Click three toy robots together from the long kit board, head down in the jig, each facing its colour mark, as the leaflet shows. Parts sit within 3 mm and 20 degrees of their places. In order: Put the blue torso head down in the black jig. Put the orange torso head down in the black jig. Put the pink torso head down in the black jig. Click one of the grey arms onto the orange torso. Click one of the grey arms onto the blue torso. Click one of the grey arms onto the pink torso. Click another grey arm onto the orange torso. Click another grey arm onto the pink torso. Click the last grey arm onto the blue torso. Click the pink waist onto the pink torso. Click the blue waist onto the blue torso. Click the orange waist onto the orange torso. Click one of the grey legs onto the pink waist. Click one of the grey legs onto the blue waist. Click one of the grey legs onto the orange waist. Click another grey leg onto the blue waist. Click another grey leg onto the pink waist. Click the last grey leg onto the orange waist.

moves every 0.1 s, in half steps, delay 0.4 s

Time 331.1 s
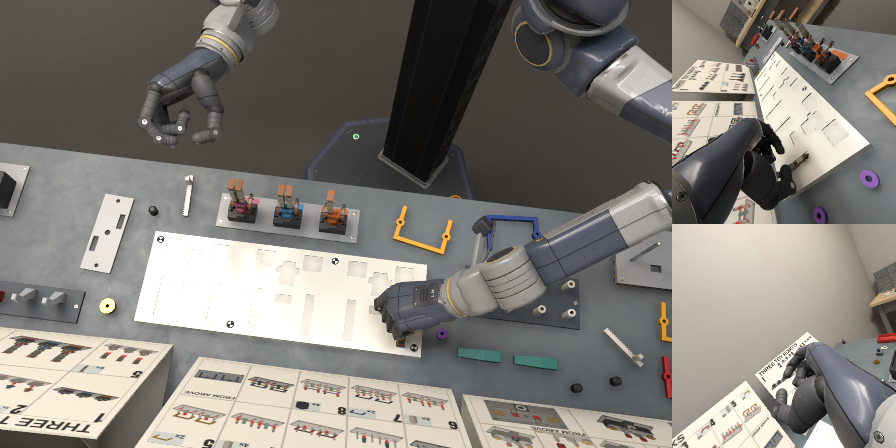C569 R458669338515526405407471477008t518531607i518563608m507544574r490540566l478539560e430695448 L536740299497598479599500488007t517469606i518437608m507456575r490460566l479461560e630659327

L499518502
L501508502
L501502502
hold
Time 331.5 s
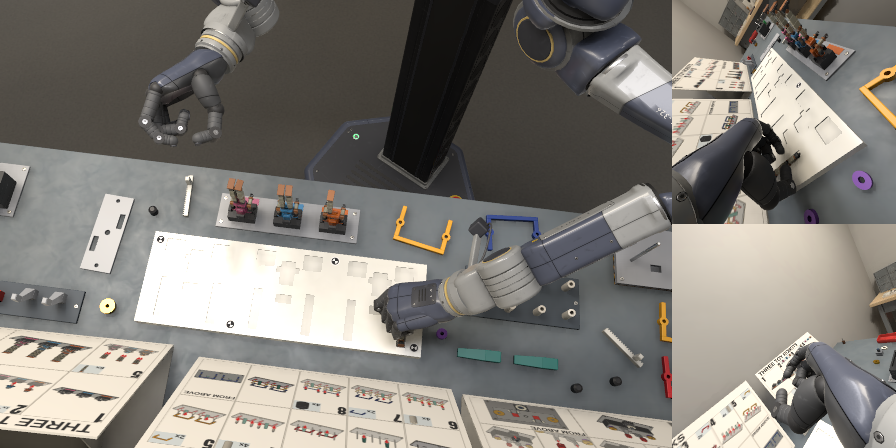C569 R458669338515526405407471477008t518531607i518563608m507544574r490540566l478539560e431695449 L536745300498598479599500489007t517469606i518437608m507456575r490460566l479461560e629660326

hold
hold
Lt500495500i500505500
hold
Li500505500
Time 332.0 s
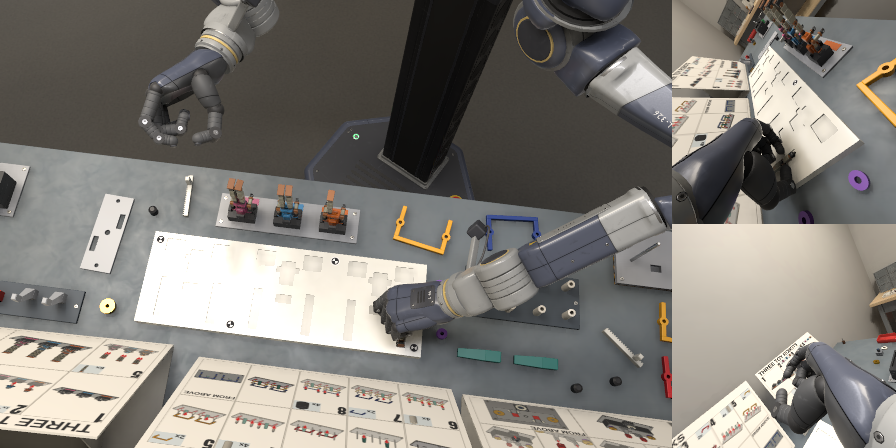C569 R458669338515526405407471477008t518531607i518563608m507544574r490540566l478539560e431695449 L536747300498598479599500489007t517469606i518437608m507456575r490460566l479461560e629662325

Li501505500
Li501505500
Lt501499500i501505500
Lt501502500i500501500
Lt500499498i500502498m500500499r500500499
